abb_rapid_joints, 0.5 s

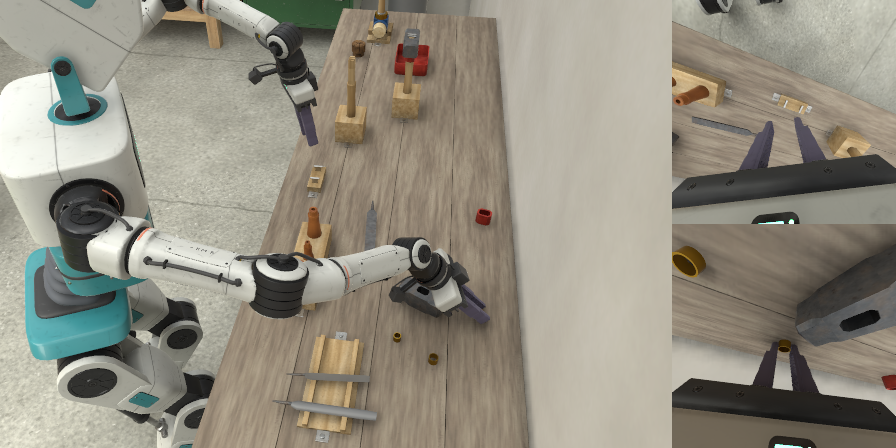R joints 82 37 -106 56 -118 40 -126, 739 -384 798, 62 -16 -77, 26 97 0, 22. L joints 120 26 -120 89 -71 70 -126, 543 140 958, 17 -1 -98, 1 100 0, 39. Torso joints 316. Base. Camera 175 -1013 1813, 26 68 -69, 93 -36 0
T_ROB_R: MoveAbsJ [82.1,37.2,-105.7,56.2,-117.5,39.6,-125.6], vmax, fine, tool0;
T_ROB_R: g_MoveTo 21.8;
T_ROB_L: MoveAbsJ [119.7,26.1,-120.0,88.6,-70.6,70.2,-126.0], vmax, fine, tool0;
T_ROB_L: g_MoveTo 38.8;
Set_torso [316.2];
Set_base [0.0,0.0,0.0];

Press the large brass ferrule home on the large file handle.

T_ROB_R: MoveAbsJ [85.5,39.2,-105.3,61.0,-117.2,43.5,-125.3], vmax, fine, tool0;
T_ROB_R: g_MoveTo 15.5;
T_ROB_L: MoveAbsJ [119.7,26.0,-120.0,88.6,-70.7,70.2,-125.9], vmax, fine, tool0;
Set_base [-0.2,0.0,0.0];
